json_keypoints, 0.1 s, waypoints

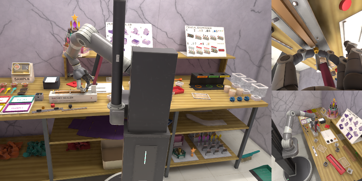R 470 384 89, 1 -34 -94, 92 -36 14, 10, tips 0 -19 159, 30 96 176, 0 14 161, -30 95 176. Base. Camera -1008 149 739, 91 -8 -40, -6 -100 7
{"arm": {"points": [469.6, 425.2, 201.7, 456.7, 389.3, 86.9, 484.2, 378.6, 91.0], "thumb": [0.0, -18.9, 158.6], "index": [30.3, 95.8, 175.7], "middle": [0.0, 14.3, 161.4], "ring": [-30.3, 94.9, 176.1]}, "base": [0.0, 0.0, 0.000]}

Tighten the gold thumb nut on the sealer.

{"arm": {"points": [471.2, 425.0, 199.7, 459.8, 388.9, 85.1, 484.8, 379.1, 88.9], "thumb": [0.0, -19.5, 158.6], "index": [30.3, 96.3, 175.2], "ring": [-30.3, 95.3, 176.4]}, "base": [0.0, 0.0, 0.001]}
